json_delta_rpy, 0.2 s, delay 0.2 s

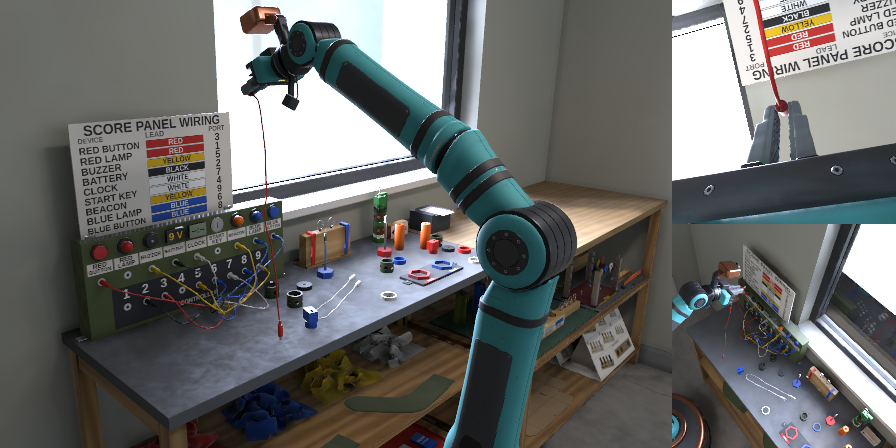R 643 82 1425, 90 13 -42, -14 99 0, 11. Camera -524 739 1508, 76 -58 -28, -61 -80 1

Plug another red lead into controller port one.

{"arm": {"grip": 0.00}}
